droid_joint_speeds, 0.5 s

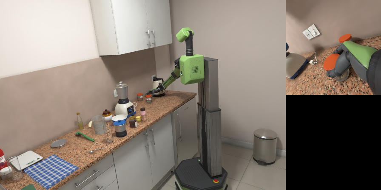R joints -24 60 42 51 131, 338 -616 959, 64 60 -47, 68 -73 0, 68, tips 15 8 125, 21 94 128, 4 88 125, -12 90 122. Torso joints 837. Base. Camera 775 1757 1703, -15 -95 -29, -98 19 -11

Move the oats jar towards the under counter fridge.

[0.00, 0.00, 0.00, 0.00, 0.00, 0.27, -0.003, -0.059, 0.008, -0.001, 0.020, -0.003, 0.000, 0.027, 0.004, 0.000, 0.004, 0.000, 0.000, 0.000, 0.000, 0.000]
